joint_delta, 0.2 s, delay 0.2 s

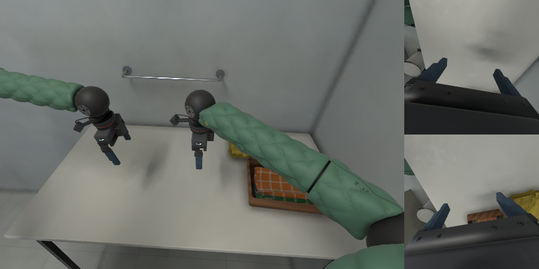R joints 83 38 -85 112 -99 90 -42, 719 -72 232, 8 3 -100, 90 43 8, 108. L joints 88 57 -92 132 79 -81 11, 598 183 232, 14 -9 -99, 90 42 9, 108. Torso joints 709. Base. Camera 264 -315 745, 68 36 -64, 48 -88 2

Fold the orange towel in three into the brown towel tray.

R500502500501500500499500 L499497500499499500502500 B500500500
